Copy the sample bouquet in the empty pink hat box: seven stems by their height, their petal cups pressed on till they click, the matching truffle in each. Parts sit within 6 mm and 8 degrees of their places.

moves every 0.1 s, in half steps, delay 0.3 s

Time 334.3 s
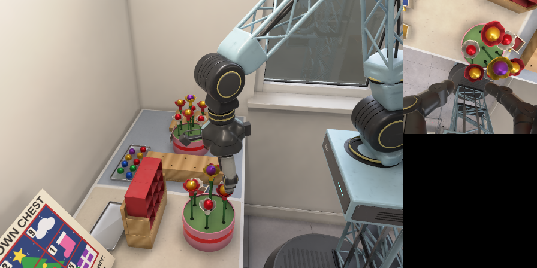C533 R518622396513599507480495598053t500461675i530621660m500537678r470622660e597488434

R459548469523428472500i500501499
R462560473526426474500
R472568479530424479500
R484566486532426485500e441560433
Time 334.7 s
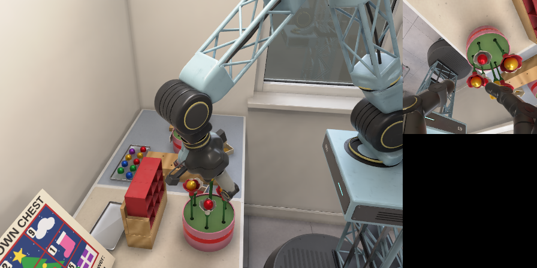C533 R511625388526592529432496573054t500461675i530624657m500538678r470624657e574498428

R494556492532430489500
R500536496524448494500
R500518498512474498500
hold
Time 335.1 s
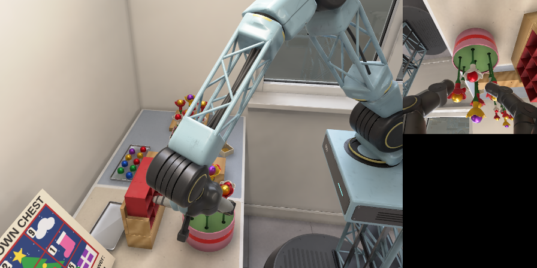C533 R505638385515579559404497529054t500460675i530625657m500538678r470624657e557512415

hold
R502500500
hold
R500500502
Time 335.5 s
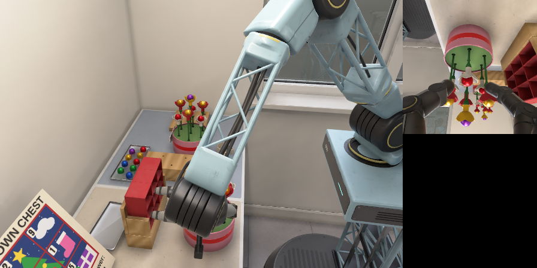C533 R505641385506574567401498512054t500460675i530625657m500538678r470624657e555516409

R502508512500500502500
R506516522
R507520530
R507522530500498500500
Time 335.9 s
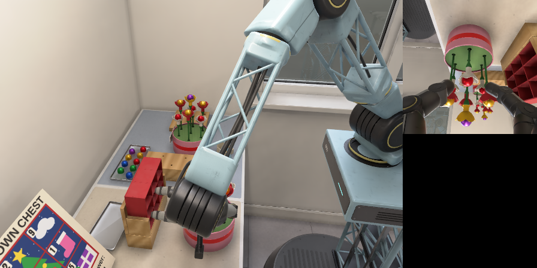C533 R505641385506574567401497511054t500460675i530625657m500538678r470624657e555516409

R506520526
R506516524
R504512518
R502508512
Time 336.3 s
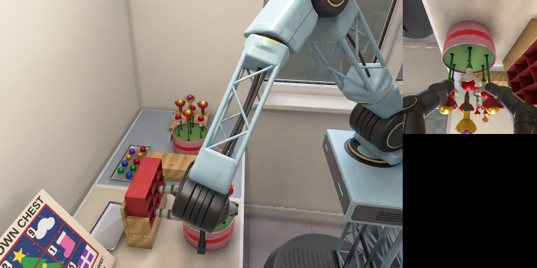C533 R506646391505574567401497511054t500460675i530625657m500538678r470624657e555515411

hold
hold
hold
Rt500503500m500497500
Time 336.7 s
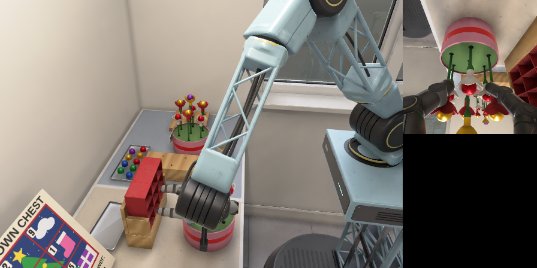C533 R507648394505574567401497511054t500460675i530625657m500538678r470624657e555515412

Rt500504500m500495500
Rt500504500
Rt500504500m500495500
Rt500504500m500496500
Rt500501500i500499501m500498499
Rt500502500i500495505m500496499r500496504
Rt500503500i500493506m500495499r500494505
